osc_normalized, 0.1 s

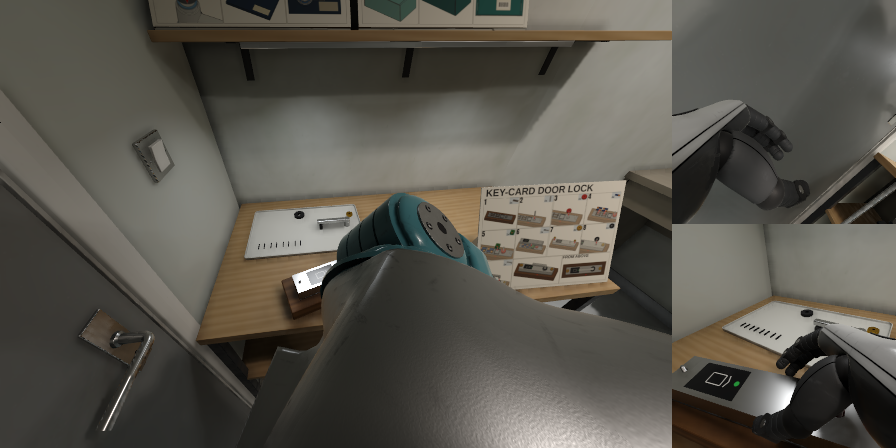R 144 -492 904, 55 45 -70, 63 -78 0, 60, tips 15 8 124, 24 83 125, 7 83 125. L 117 267 790, 34 -92 -18, -94 -35 -1, 38, tips 15 -20 124, 21 -74 125, 4 -74 125. Base. Head -76 40. Camera 81 -82 1396, 19 -74 -65, -97 -25 0

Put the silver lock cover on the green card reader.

[-0.041, -0.033, 0.117, 0.000, 0.000, 0.000, -0.59, 0.000, 0.000, 0.000, 0.000, 0.000, 0.000, -0.003, 0.006, 0.000, 0.000, 0.000, 0.000, 0.000, 0.000, 0.000, 0.19, 0.000, 0.000, 0.000, 0.000, 0.000, 0.000, 0.000, 0.000, 0.000, 0.000, 0.000, 0.000, 0.000, 0.000]
